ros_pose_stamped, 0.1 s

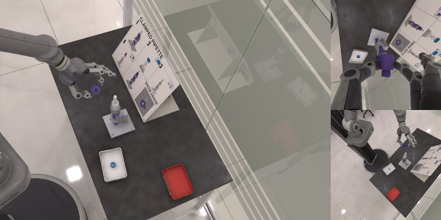R 555 65 255, 37 -48 -80, 92 10 37, 32, tips 0 -27 175, 30 96 176, 0 27 178, -30 95 176. Camera 128 -599 1555, 39 27 -88, 72 -69 11
pose: {position: {x: 0.5546, y: 0.0649, z: 0.2547}, orientation: {x: 0.671, y: 0.669, z: -0.041, w: 0.317}}
gripper: {position: 0.0316}
thumb: {thumb_x: 0.0000, thumb_y: -0.0274, thumb_z: 0.1751}
index: {index_x: 0.0303, index_y: 0.0955, index_z: 0.1761}
middle: {middle_x: 0.0000, middle_y: 0.0274, middle_z: 0.1779}
ring: {ring_x: -0.0303, ring_y: 0.0955, ring_z: 0.1761}

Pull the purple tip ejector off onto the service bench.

pose: {position: {x: 0.5687, y: 0.0927, z: 0.2079}, orientation: {x: 0.789, y: 0.553, z: 0.051, w: 0.263}}
gripper: {position: 0.0168}
thumb: {thumb_x: 0.0000, thumb_y: -0.0034, thumb_z: 0.1654}
index: {index_x: 0.0303, index_y: 0.0953, index_z: 0.1762}
middle: {middle_x: 0.0000, middle_y: -0.0114, middle_z: 0.1600}
ring: {ring_x: -0.0303, ring_y: 0.0954, ring_z: 0.1762}
